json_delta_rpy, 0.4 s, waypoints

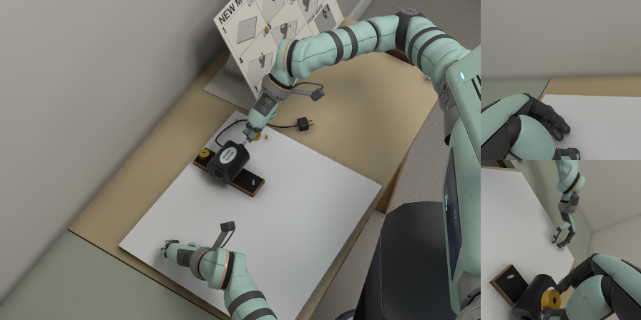R 456 -291 152, 20 -14 -97, 52 86 -1, 11, tips 14 22 104, 14 53 105, 5 38 53. L 586 -67 33, 6 -62 -78, -100 -8 -2, 20, tips 12 -23 104, 17 -55 105, 3 -56 105. Base. Camera 393 618 1336, 6 -58 -82, -99 -10 0

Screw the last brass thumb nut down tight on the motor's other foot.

{"right": {"position": {"x": -2.4, "y": 26.4, "z": -39.8}, "rotation": {"roll": 0.4, "pitch": 0.2, "yaw": 17.5}, "grip": 0.00, "thumb": {"thumb_x": 1.8, "thumb_y": 16.9, "thumb_z": -5.0}, "index": {"index_x": 1.7, "index_y": -15.2, "index_z": -5.2}, "middle": {"middle_x": 0.0, "middle_y": 0.1, "middle_z": 0.0}}, "left": {"position": {"x": 0.0, "y": 0.2, "z": -13.8}, "rotation": {"roll": 0.2, "pitch": 1.2, "yaw": 0.1}, "grip": 0.36, "thumb": {"thumb_x": 0.0, "thumb_y": 0.1, "thumb_z": 0.0}, "index": {"index_x": 0.0, "index_y": -0.2, "index_z": 0.1}, "middle": {"middle_x": -4.0, "middle_y": -19.0, "middle_z": 5.0}}}
